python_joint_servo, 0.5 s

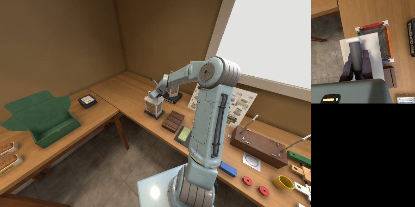R joints 38 32 40 104 5 26 120, 636 -16 230, 49 35 -80, 58 -81 0, 19. Torso joints 509. Base. Head -17 41. Camera 20 159 705, 72 -22 -66, -30 -95 0
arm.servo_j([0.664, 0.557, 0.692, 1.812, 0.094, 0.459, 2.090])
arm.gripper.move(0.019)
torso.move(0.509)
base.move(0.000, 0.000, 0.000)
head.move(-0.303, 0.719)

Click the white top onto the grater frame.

arm.servo_j([0.578, 0.649, 0.612, 1.632, 0.035, 0.563, 2.077])
arm.gripper.move(0.000)
